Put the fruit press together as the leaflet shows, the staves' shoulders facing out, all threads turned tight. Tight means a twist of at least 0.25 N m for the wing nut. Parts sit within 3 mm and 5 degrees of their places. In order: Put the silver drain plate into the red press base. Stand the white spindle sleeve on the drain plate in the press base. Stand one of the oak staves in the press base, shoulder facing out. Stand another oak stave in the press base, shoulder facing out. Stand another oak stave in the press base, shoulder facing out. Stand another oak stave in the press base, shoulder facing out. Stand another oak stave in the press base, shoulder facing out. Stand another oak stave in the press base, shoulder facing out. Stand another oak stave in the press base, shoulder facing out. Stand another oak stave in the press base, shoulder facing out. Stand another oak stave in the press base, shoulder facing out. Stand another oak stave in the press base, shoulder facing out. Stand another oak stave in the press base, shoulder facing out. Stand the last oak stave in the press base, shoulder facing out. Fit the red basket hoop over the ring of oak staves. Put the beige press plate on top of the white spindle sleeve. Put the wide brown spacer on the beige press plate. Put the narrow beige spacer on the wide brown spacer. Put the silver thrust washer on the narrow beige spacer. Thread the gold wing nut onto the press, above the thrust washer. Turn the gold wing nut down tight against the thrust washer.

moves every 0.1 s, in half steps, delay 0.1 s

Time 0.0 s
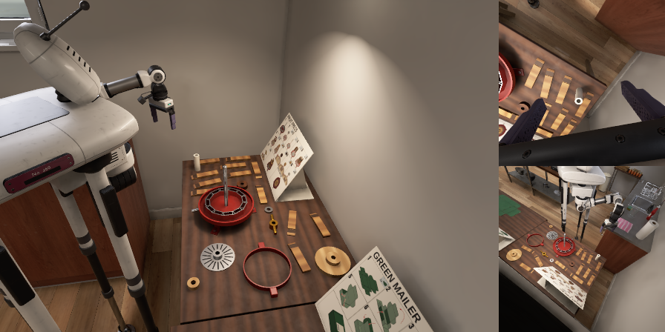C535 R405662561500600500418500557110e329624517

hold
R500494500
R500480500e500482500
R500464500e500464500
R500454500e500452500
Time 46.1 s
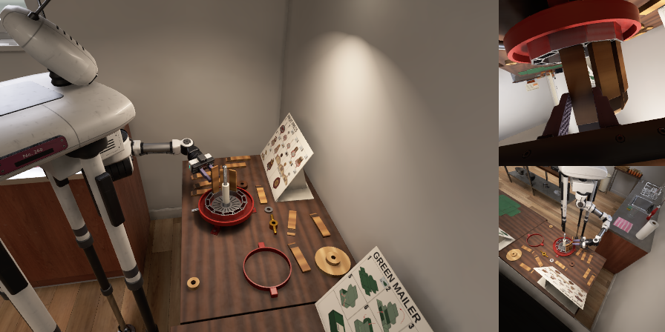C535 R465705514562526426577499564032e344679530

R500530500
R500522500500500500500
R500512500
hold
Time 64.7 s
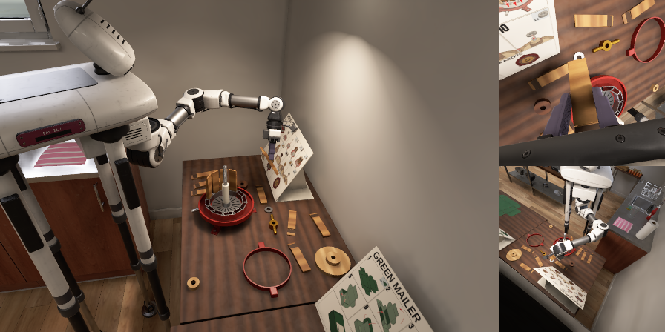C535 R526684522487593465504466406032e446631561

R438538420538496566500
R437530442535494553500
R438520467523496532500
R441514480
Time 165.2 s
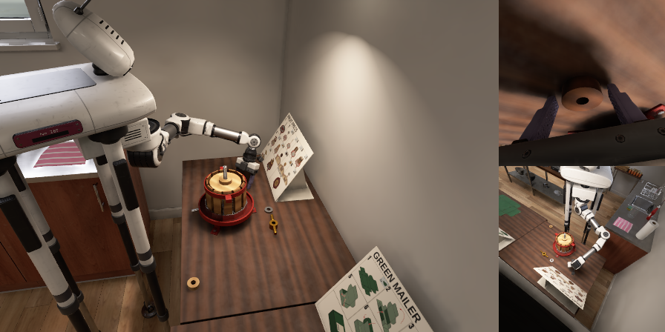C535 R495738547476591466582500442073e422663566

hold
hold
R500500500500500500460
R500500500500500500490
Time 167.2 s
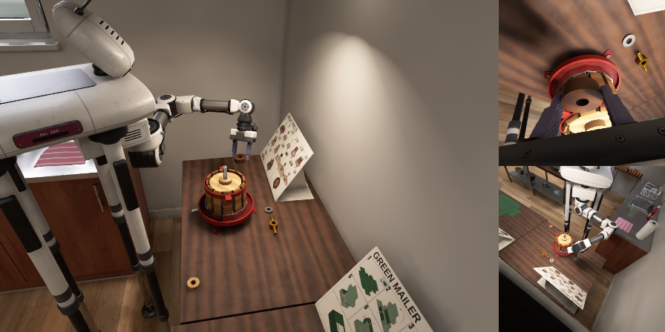C535 R493687533490590458592492462055e409641568

R470400414497484503500
R464414404499484506500
R459442397503484507500
R459470399505486507500
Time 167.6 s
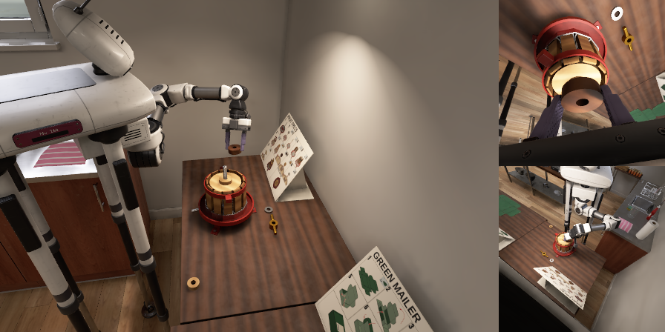C535 R487666516494590456596493474055e405628566

R464502421505490507500
R473524447503492507500
R485536474501494504500
R494536490
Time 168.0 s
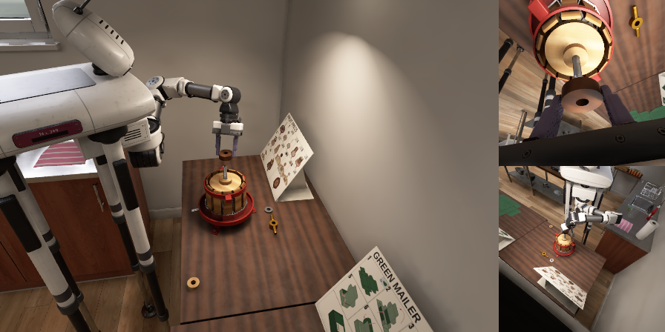C535 R480665499493591459598499482055e404621564

R498524498500500500500
hold
hold
hold
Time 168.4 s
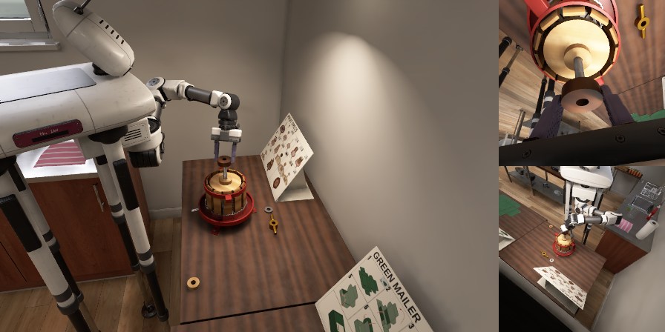C535 R479670497493591459599500483055e404622565

R502506502
R503512503
R502520502
R500526500e501516504
R500544500e503526507
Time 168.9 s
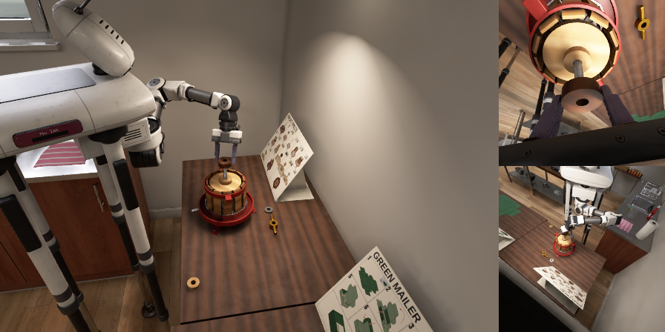C535 R479672498493591459598500483055e404623565

R500560500
R500558500500500498500
R500546500
R500536500
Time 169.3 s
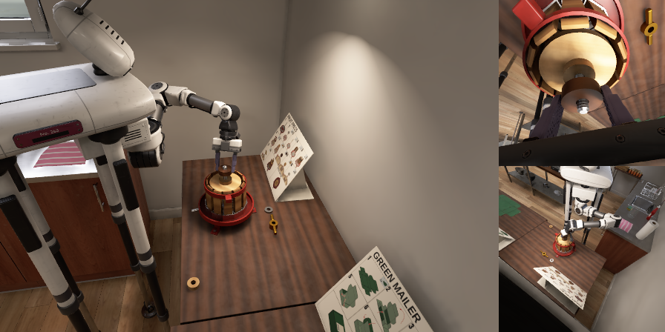C535 R479682498493591459598499483055e404628566

R500530500
R500518500
hold
hold
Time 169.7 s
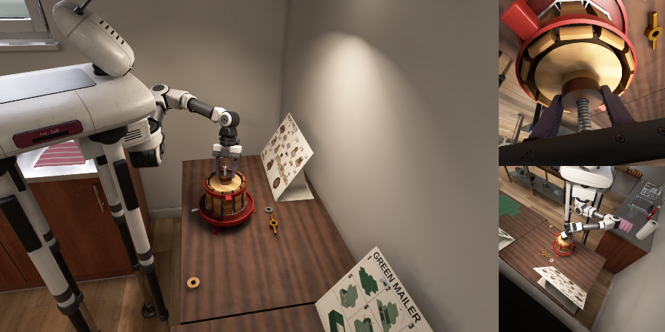C535 R479688498494591459598499483055e405630567

R500502500500500500513
hold
hold
R500500500
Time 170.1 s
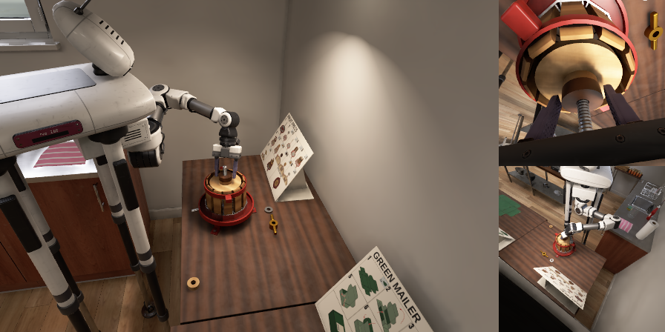C535 R479689498494591459598499483068e405630567

R502496502
R502478511
R504458519
R505442526
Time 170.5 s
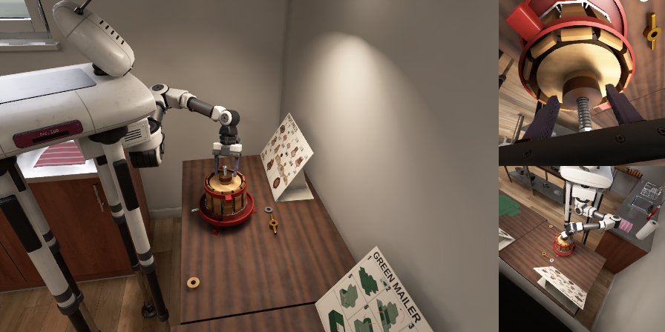C535 R479686499494591459598499483068e404630567

R504434529
R504432528500502500500
R504434519500504500500e499482496
R499444496500510502500
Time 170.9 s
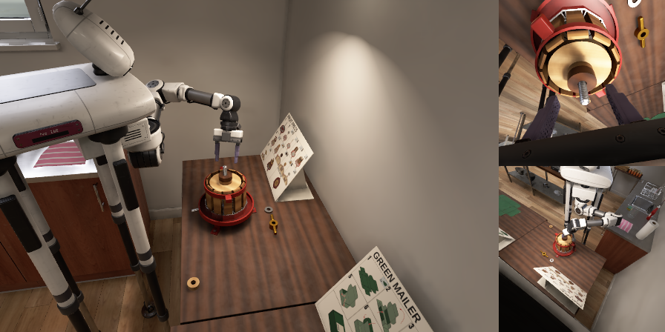C535 R480672505494591459598499482068e402625565

R495458468500518502490
R486478431500526500500
R478496403500530500500
R472516383500532500500
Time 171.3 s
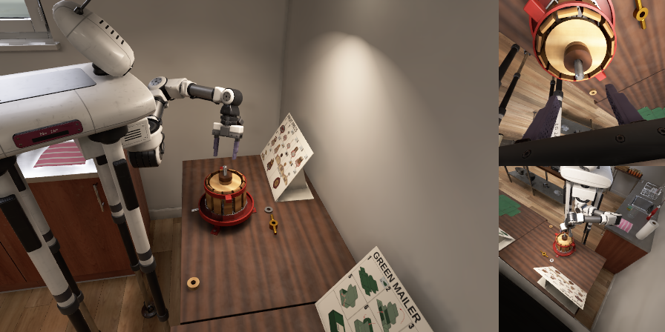C535 R478665496488591461595499468067e407621565

R470530377500534500500
R466544376500534500500e608496483
R465552378500532500500
R467560380498530502500
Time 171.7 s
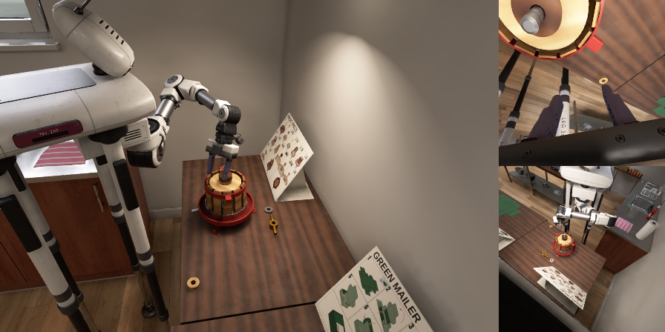C535 R472672471479591465585500447058e425618562

R468564384498528502500
R467568386498526500500
R469572389498524498500e634504419
R471576391498522500500e633514404
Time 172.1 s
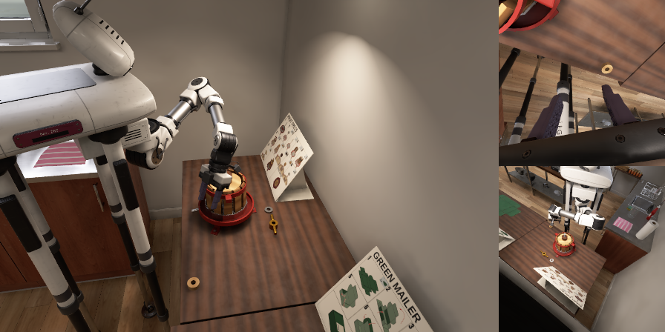C535 R465685447472591470572500431058e452617552

R471580391498520500500e629518389
R472584394500516500500e619522379
R474586396500514500500
R479590401498512500500
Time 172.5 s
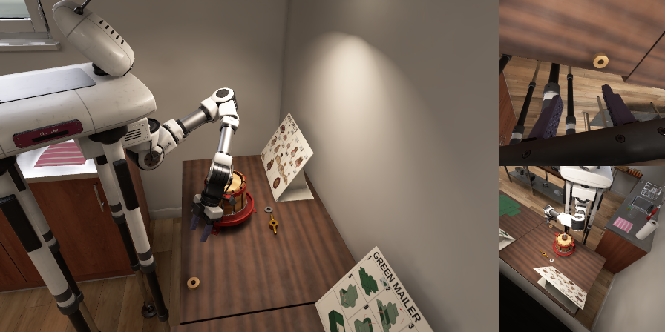C535 R459702425467591474562500422058e478620529

R481592410498508500500
R486588431500506498500
R492578453
R499562477
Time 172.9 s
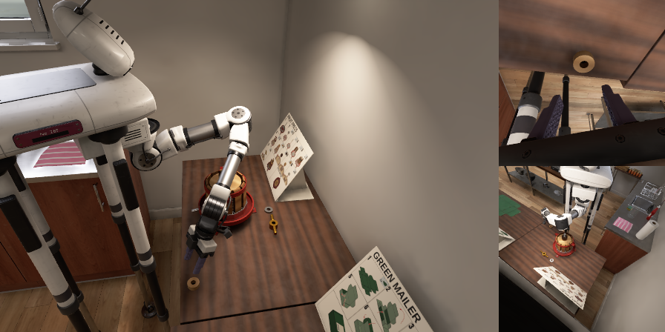C535 R456719409466591477557500418058e494628505

R502546492498500500500
R500526500
hold
hold
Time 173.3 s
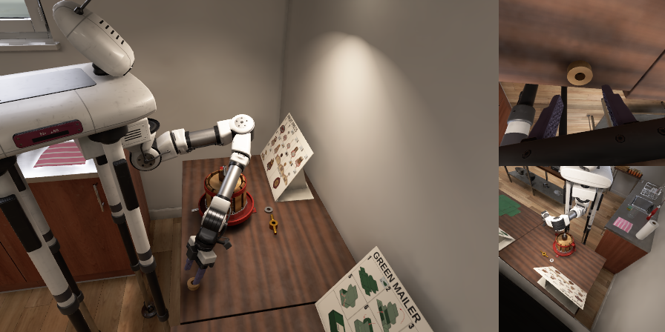C535 R456727407466591476556500417058e496634499

hold
R502520500
R502540498
R502548498
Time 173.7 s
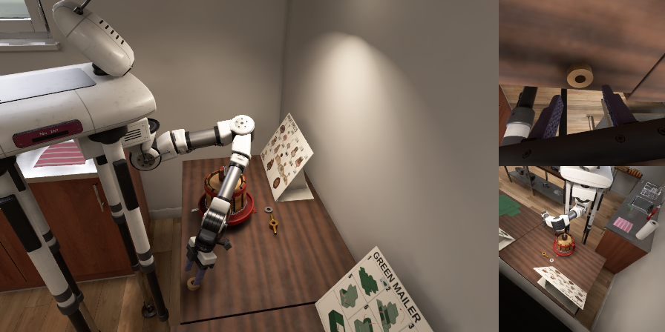C535 R456730407466591476556499417058e496634499

R500542500
R500530500
R500518500500500500460
R502510500500500500460
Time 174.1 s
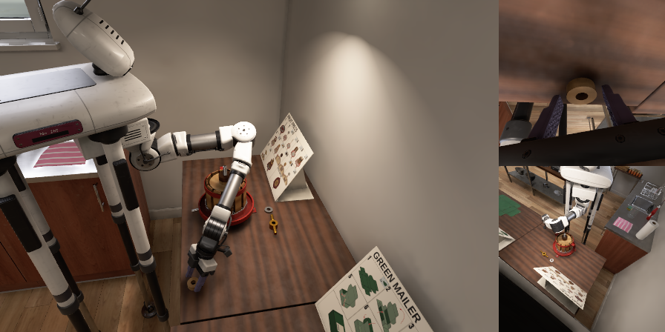C535 R456738407466591476556500417058e498640496

R500504500500500500460
hold
R500500500
R500500500500500500460
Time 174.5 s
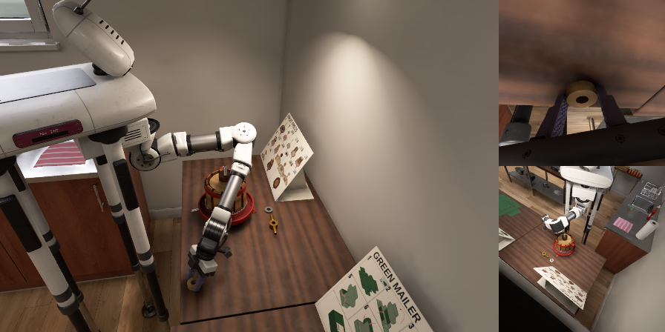C535 R456738407466591476556500417039e498641496

R500500500500498500490
R500500500500500500490
R500500500500500500490
hold
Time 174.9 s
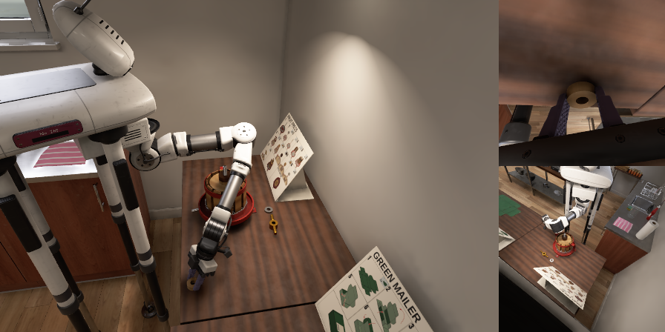C535 R456738407466591476556500417038e498640496

hold
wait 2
R500476500
R500452502
R501430506500496500500
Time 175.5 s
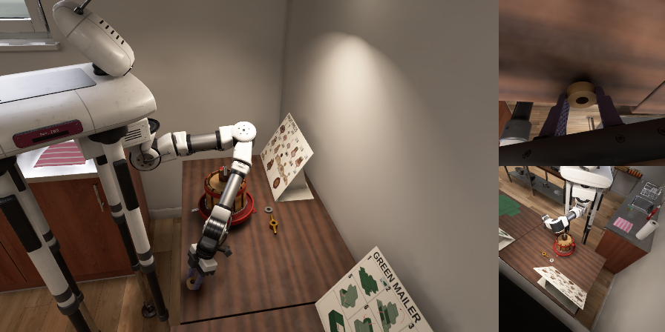C535 R456735407466591476557499418038e498640496

R503418515500488500500e481450541
R506402536502480500500e467434568
R508390557504474501500e449422595
R509386572502472502500e428426613
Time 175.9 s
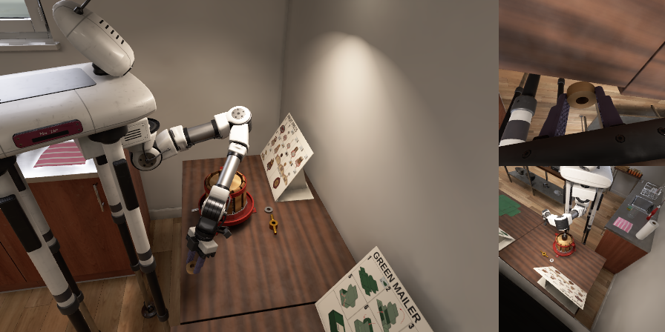C535 R457717412469591473565500424038e494628505

R510388578502474502500e418466630
R512392585500478502500e405490637
R515396589500480502500e392496630
R518400594500484502500e382496618
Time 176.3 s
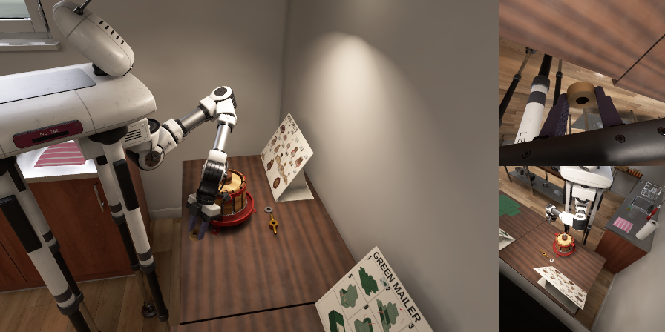C535 R459695428474591468577500437038e477619531

R519404598500486502500
R523408603500488502500
R526416608498490502500
R529424613498494502500e386532563
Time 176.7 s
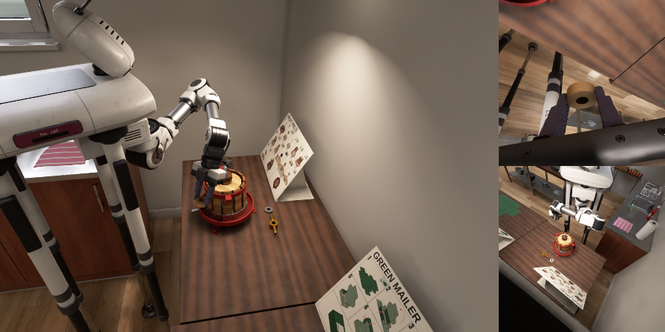C535 R463675449477591465584500445038e452618552

R534434618500494500500e397534549
R538446625e410530536
R542460628500496500500e413514524
R544480626
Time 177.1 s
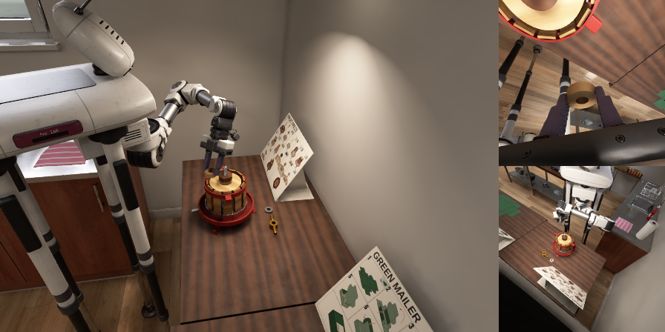C535 R470662473478591464586500448038e430625563

R543500620500498500500
R539522594502498498500
R528538568
R515542534
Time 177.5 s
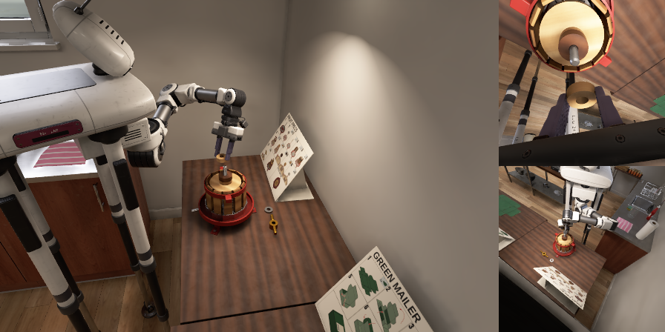C535 R477663494479591464587500450038e418629566

R507538514500500500500
R502524502
hold
hold
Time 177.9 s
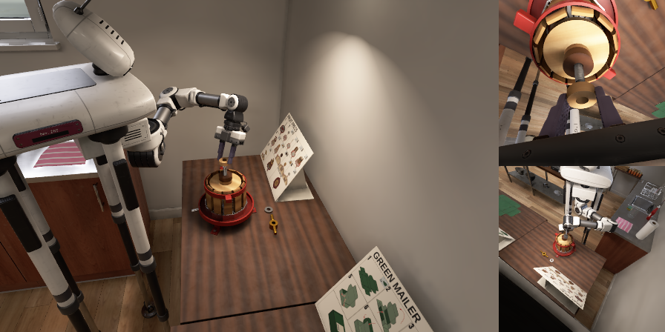C535 R479670498479591464587500450038e417633567

hold
R502506500
R504512501
R502520500
R502526500
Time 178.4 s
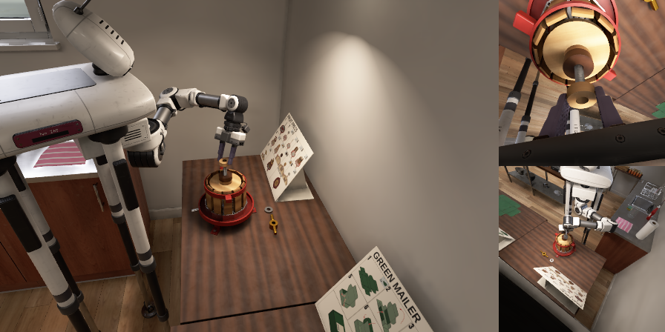C535 R479671498479591464587500450038e417633567

R500538500
R500546502
R500540500
R500530500e497522503
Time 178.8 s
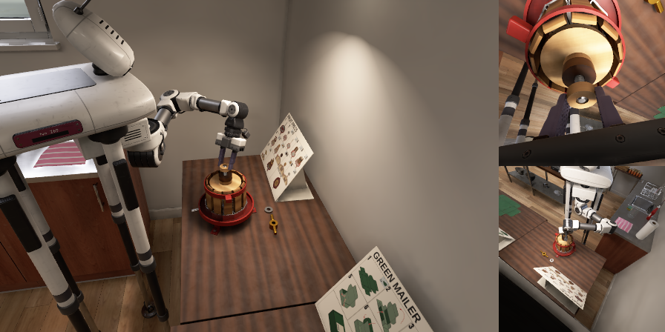C535 R479678498479591464587500450038e416637568

R500522500
R500518500
hold
hold
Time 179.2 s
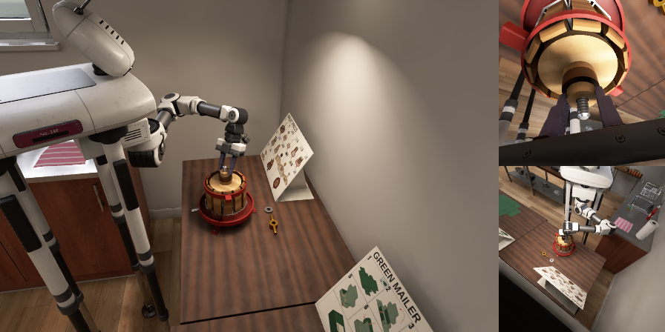C535 R479683498479591464587500450038e416640568

R500502500
hold
R500502500500500500518
hold
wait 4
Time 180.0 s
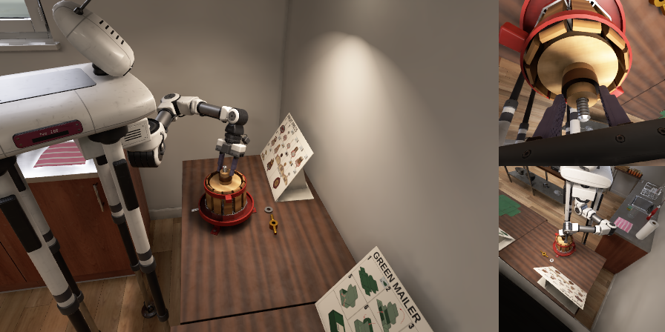C535 R479684498479591464587500450055e416640568

R502496502
R504478509
R509458516
R513444523
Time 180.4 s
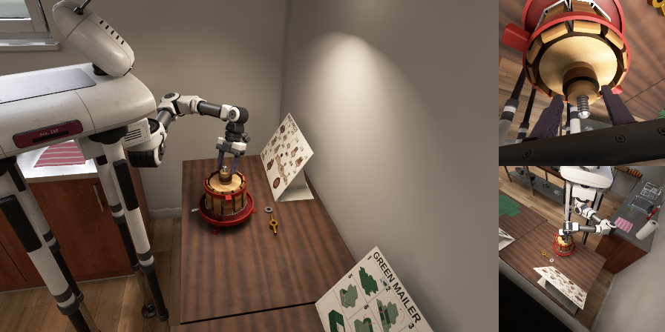C535 R480681499479591464587500450056e416640568

R517436526
R519434527
R523436526
R541452519502496500500
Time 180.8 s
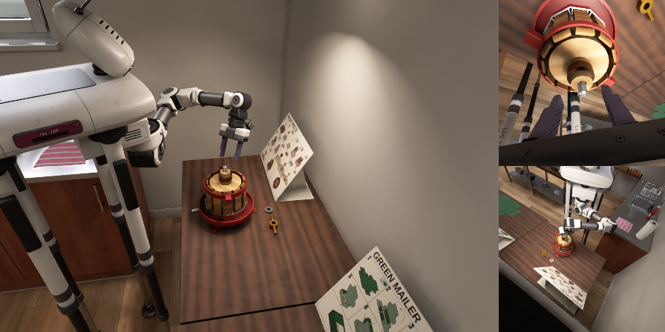C535 R483668504479591464587500450056e417633567

R561472513506492499497
R589504507510488500500e571484485
R607532505515486497500e586494480
R610564502515486495500
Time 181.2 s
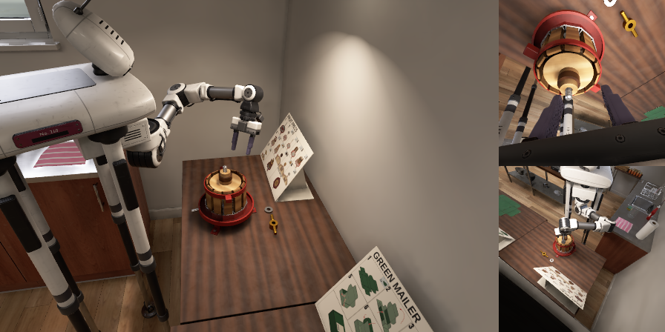C535 R497664507481592467590502455056e426628565

R600588501518486494500
R582610499520486494500
R566622498520486492500
R552630495521488490500
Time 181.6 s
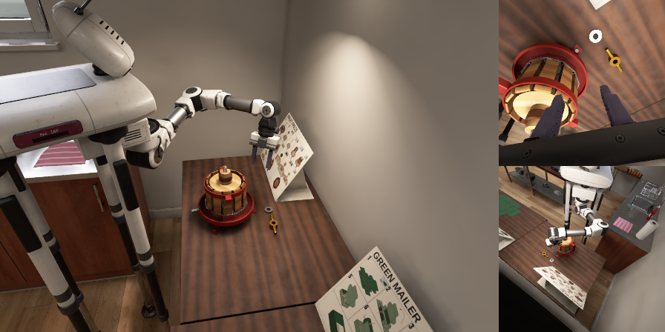C535 R516683507486597478593505465053e442630560

R542632493521490488500
R533632489523492487500e537540488
R527628488523494487500e536542487
R519612490519496488500
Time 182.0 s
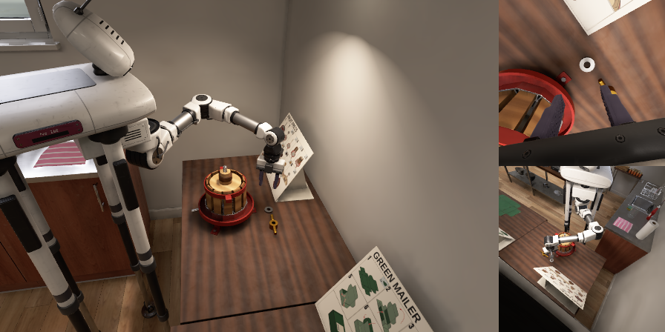C535 R525709506495600492596503472053e451637558

R511592494514496491500
R505566497508498493500
R500544498
R500522500
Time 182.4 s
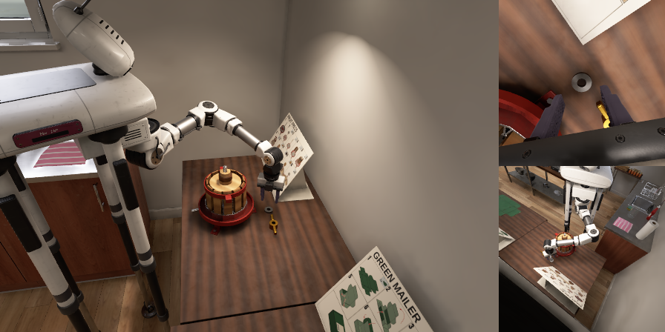C535 R527726505500600500596500474053e456644555

R500508500
hold
hold
R498520500
R498540500
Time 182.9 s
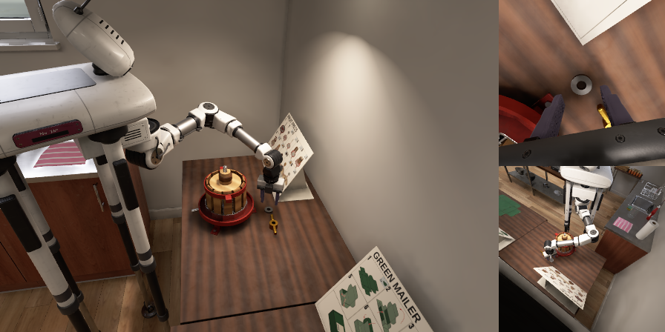C535 R527728505501600500596500473053e457645555

R500550500
R500544500
R500532500
R500518500500500500460
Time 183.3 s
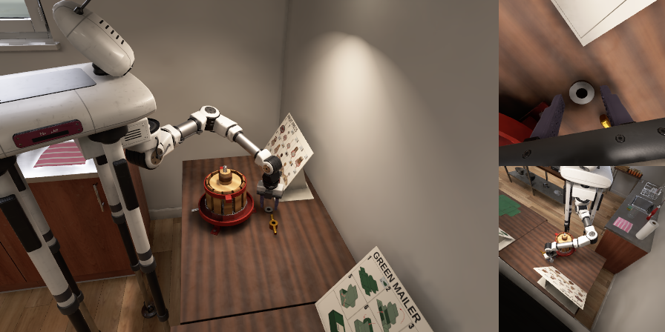C535 R527737505500600500596500473053e458650555

R500508500500500500460
R500504500500500500460
R500502500500500500460
R500500500500500500490
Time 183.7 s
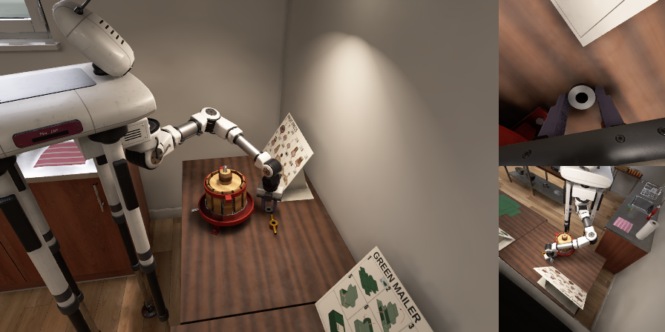C535 R527739505500600500596500473037e458652554

R500500500500500500490
R500500500500500500490
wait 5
R500478500
R500454500
R498430498498504500500
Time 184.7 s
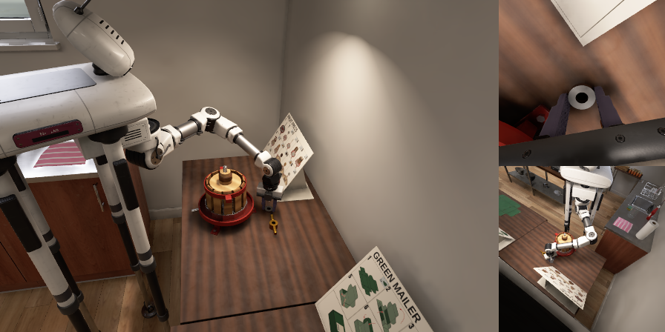C535 R527737505501600500596499473037e458651555

R495418495496512501500
R485400493492530500500
R475382491490544500500
R465372492488554499500
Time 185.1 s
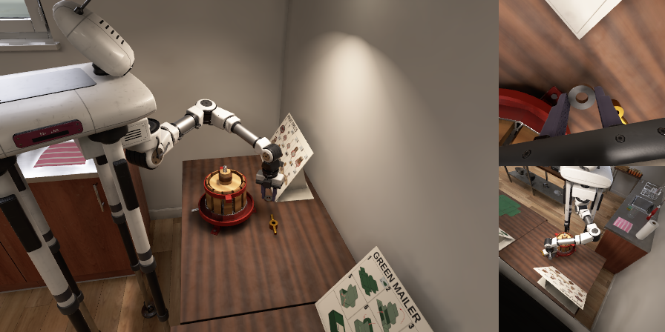C535 R525719503501600496592498460037e454642556

R459370493488558499500e453462518
R454374496488564497500e449466518
R447376497491568494500e448464515
R439378499495570493500e448466513
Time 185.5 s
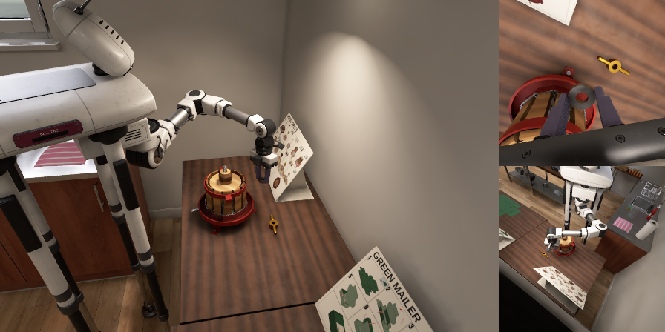C535 R516692502499599489567492426037e445633560

R429384499499574494500
R415398496502580492500
R404412491506582493500
R396440488510580494500
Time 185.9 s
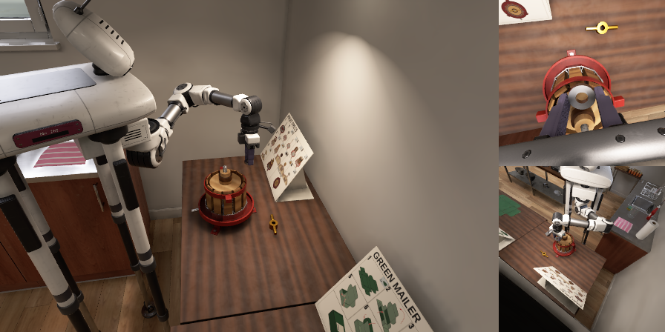C535 R501670501500599490519490402037e434627563

R397468486513574495500e447486507
R415504488513558497500e450482503
R439526491511542498500e466496505
R468536495504524501500e485510505
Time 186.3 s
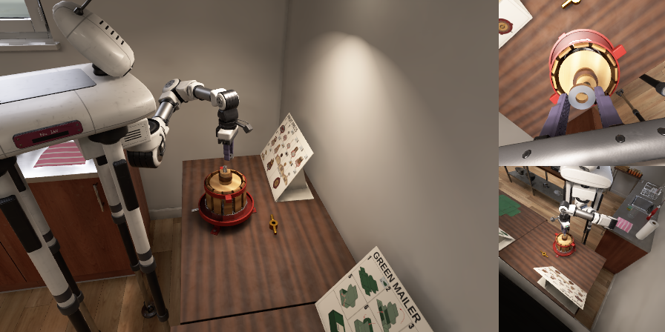C535 R482665499500600499472499404037e423623564

R490536498e495516505
R500524500500500500500e500510502
hold
hold
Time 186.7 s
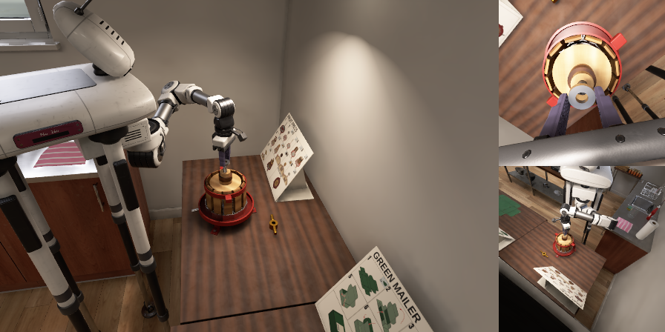C535 R479671498500600500466500406037e421625565

hold
R500504500
R498512500
R498520500
